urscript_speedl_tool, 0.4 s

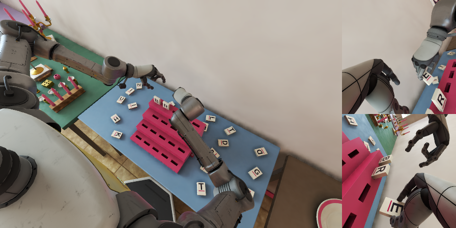R 61 651 520, 33 82 48, -67 -16 73, 22, tips 14 24 134, 16 74 135, 7 49 68, -11 47 60. L -79 577 567, 40 91 10, -86 42 -28, 35, tips 13 -15 134, 16 -86 136, 7 -47 80, -11 -43 71. Base. Camera 852, -1 83 55, 100 2 0

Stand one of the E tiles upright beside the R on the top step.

speedl(in_tool([0.097, -0.002, -0.094, -0.18, -0.93, -0.34]), a=5) # right
rq_move(238) # right
set_thumb([0.000, 0.000, 0.000]) # right
set_index([0.000, 0.000, 0.000]) # right
set_middle([0.000, 0.000, 0.000]) # right
set_ring([0.000, 0.000, 0.000]) # right
speedl(in_tool([0.000, 0.000, 0.000, 0.00, 0.00, 0.00]), a=5) # left
rq_move(168) # left
set_thumb([0.000, 0.000, 0.000]) # left
set_index([0.000, 0.000, 0.000]) # left
set_middle([0.000, 0.000, 0.000]) # left
set_ring([0.000, 0.000, 0.000]) # left
set_base([0.000, 0.000, 0.000])
